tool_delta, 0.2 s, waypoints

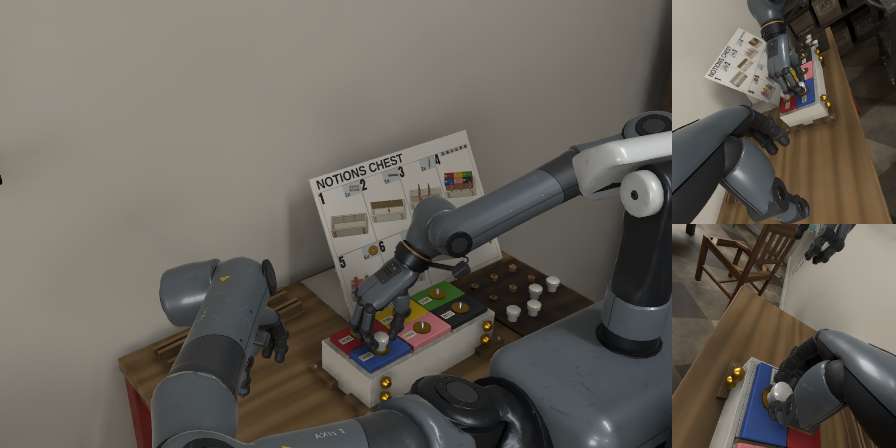R 77 819 1034, 1 100 1, -92 1 -39, 21, tips 16 29 124, 25 65 124, 6 66 125, -13 41 58. L -112 727 845, 0 100 1, -43 0 -90, 66, tips 17 -6 124, 27 -88 125, 6 -88 125, -13 -40 67. Base. Camera 936, 0 50 87, 100 0 0

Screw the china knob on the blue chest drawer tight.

R499500501500500523485t501508498i500496499m500496499r500500500 L499500500500500500501t500500500i501499500r500500500 B500500500
